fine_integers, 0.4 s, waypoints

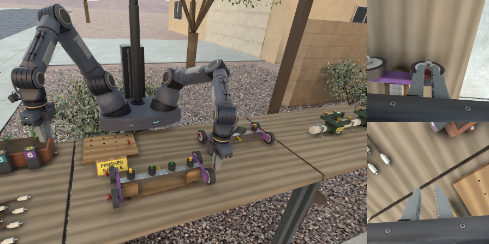R 395 -421 195, 0 0 -100, -88 48 0, 22. L 642 183 106, 0 0 -100, 100 0 0, 11. Base. Camera 1186 -211 641, -81 35 -47, 37 93 6
39510,-42066,19503,16035,-27014,-24,2174,64222,18284,10570,22227,22160,3,1066,0,0,0

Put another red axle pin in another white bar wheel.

39519,-42062,19500,16086,-27047,-69,2174,64345,18222,9470,22219,22163,1,779,-10,43,1
